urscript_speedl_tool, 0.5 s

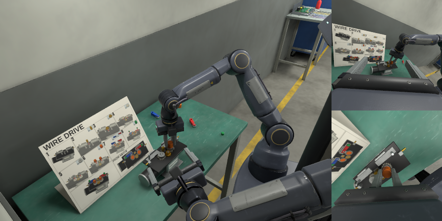R 2 724 757, 0 100 0, 97 0 24, 25. L -1 520 463, -33 21 92, 89 -26 38, 110. Base. Camera 1664, -1 59 81, 100 2 0

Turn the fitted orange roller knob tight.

speedl(in_tool([-0.001, 0.002, 0.001, -0.01, 0.01, 1.61]), a=5) # right
rq_move(162) # right
speedl(in_tool([0.000, -0.001, 0.000, 0.00, 0.00, 0.00]), a=5) # left
rq_move(0) # left
set_base([0.000, 0.000, 0.000])
